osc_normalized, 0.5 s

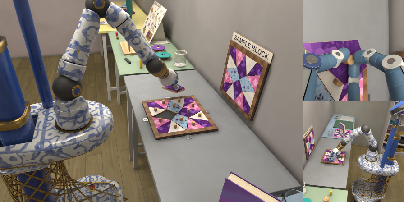R 573 147 93, 59 44 -68, 79 -49 36, 9, tips 0 -15 147, 7 4 143, -13 8 147. Base. Camera 166 -860 685, 23 81 -55, 97 -26 2

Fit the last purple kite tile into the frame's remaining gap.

[-0.373, -0.598, -0.012, -0.008, 0.006, 0.509, 1.00, 0.000, 0.000, 0.000, 0.000, 0.000, 0.000, 0.000, 0.000, 0.000, 0.000, 0.000, 0.000]
